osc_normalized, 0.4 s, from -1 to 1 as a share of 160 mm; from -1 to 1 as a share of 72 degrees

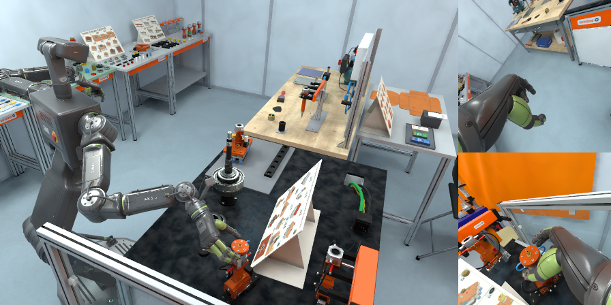R 90 -872 1077, 50 -66 -56, -80 -60 1, 63, tips 15 8 125, 23 87 125, 7 86 125, -10 40 66, -21 39 60. L 314 396 1068, 0 0 -100, -99 17 0, 34, tips 15 -13 124, 15 -80 125, 6 -43 74, -10 -40 66, -21 -39 60. Base. Camera -425 -1301 1834, 62 57 -54, 69 -73 3

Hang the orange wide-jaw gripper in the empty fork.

[0.012, -0.020, -0.020, 0.000, 0.000, 0.000, -0.29, 0.000, 0.012, -0.002, 0.003, -0.018, 0.001, 0.000, -0.006, 0.002, 0.000, 0.000, 0.000, 0.000, 0.000, -0.006, -0.002, 0.000, 0.001, 0.000, 0.000, 0.000, 0.30, 0.000, 0.000, 0.000, 0.000, 0.000, 0.000, 0.000, 0.000, 0.000, 0.000, 0.000, 0.000, 0.000, 0.000, 0.000, 0.000, 0.000, 0.000]
